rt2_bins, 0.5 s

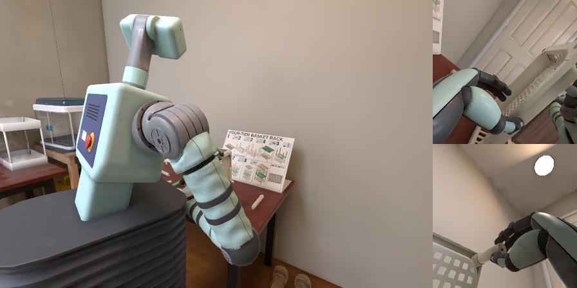R 399 -38 867, 98 17 13, -8 -28 96, 9, tips 13 28 104, 21 50 105, 5 49 105. L 447 115 743, -69 -73 -1, -73 69 -4, 38, tips 12 -14 105, 20 -64 106, 6 -64 106. Base. Camera -116 -624 1109, 63 74 -24, 77 -64 2

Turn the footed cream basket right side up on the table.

0 128 128 128 128 128 128 255 127 126 129 128 129 128 128 129 128 114 125 128 128 128 128 135 128 128 128 128 128 128 128 128 128 128 128 128
